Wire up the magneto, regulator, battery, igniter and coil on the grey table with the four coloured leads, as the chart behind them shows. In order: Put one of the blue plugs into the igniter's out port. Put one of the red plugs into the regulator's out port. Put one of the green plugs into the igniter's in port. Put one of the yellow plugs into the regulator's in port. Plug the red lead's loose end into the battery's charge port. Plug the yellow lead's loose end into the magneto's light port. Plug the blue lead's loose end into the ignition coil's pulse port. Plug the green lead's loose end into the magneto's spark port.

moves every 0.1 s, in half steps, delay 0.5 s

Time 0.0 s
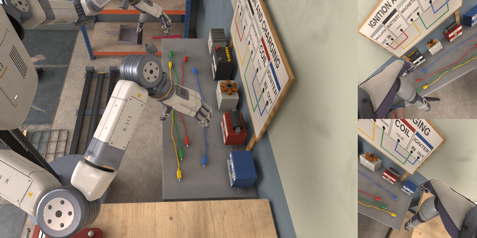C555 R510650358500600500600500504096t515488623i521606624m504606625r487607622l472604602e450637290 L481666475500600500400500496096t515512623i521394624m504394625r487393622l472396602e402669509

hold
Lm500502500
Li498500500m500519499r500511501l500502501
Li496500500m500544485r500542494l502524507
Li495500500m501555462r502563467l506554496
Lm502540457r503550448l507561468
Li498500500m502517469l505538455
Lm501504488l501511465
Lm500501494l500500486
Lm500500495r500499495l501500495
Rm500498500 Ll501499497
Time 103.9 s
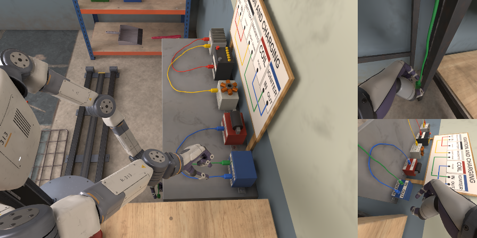C555 R529689336571567477531500595014t515527625i515568625m506543574r490540566l479539559e445611269 L488820360499574433400500501013t515474625i515433625m506457574r490460566l479461559e427718420

Lt500499499i500502499
Lt501493497i501508497m500500499r500500499l500500499
Lt502485495i503514495m500500497r500500497l500500497
Lt502481493i503518493
Lm500500497r500500497l501499497
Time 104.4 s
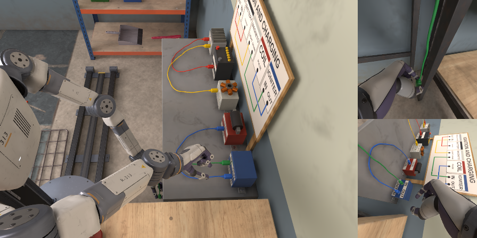C555 R529689336571567477531500595014t515527625i515568625m506543574r490540566l479539559e445611269 L488820360499574433400500501004t515467625i515439626m506457574r490460566l479461559e427718420

Lm500500497r500500497l501499498
Lm500500497l501499498
L499496502m500500497r500500497l500500498
L493482510495502504500
L487466520491504505500t502483494m500500497r500499497l500500498
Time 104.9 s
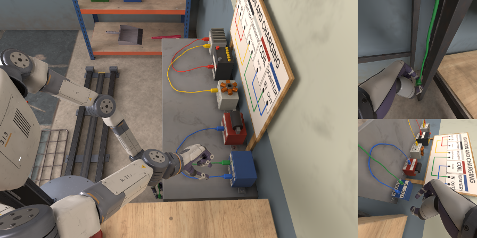C555 R529689336571567477531500595014t515527625i515568625m506543574r490540566l479539559e445611269 L488820360499574433400500501001t515465624i516441625m507457571r490460563l479461556e427718420

L479448529487506506500
L474430534487508506500m500500497r500499498l500499498
L468416542486510502500e508436602
L466404547487512498500m500499498r500499499l500499499e502428601
L463394554489514491500e492424602
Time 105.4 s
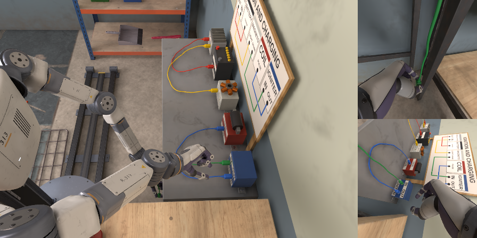C555 R529689336571567477531500595014t515527625i515568625m506543574r490540566l479539559e445611269 L487816362497572431400498502001t515465624i516441625m507456567r490460559l479460553e428716426

L463390554492516486500e482420597
L463390554494516479500m500499499r499499499e473424589
L465388552497518474500
L467388551499518467500
L470388554500518463500
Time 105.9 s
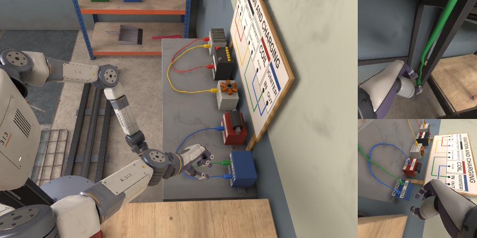C555 R529689336571567477531500595014t515527625i515568625m506543574r490540566l479539559e445611269 L479793373491565424401500511002t515465624i516441625m507455564r490458557l478459551e429700453

L472388556501516460500
L476388553504514455500
L480388554507512450500
L486390552509512450500
L494396552510510449500
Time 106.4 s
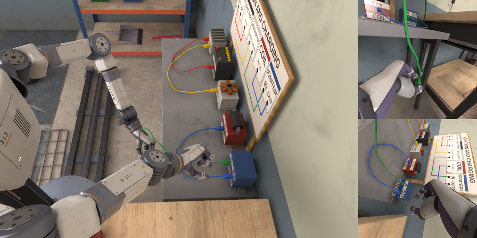C555 R529689336571567477531500595014t515527625i515568625m506543574r490540566l479539559e445611269 L470764387497565424407525525002t515465624i516441625m507454563r490457556l478458551e418680475

L503404547510508449500
L517414545514506448500
L531424543519504449500
L548438543522504452500
L562450543524506454500
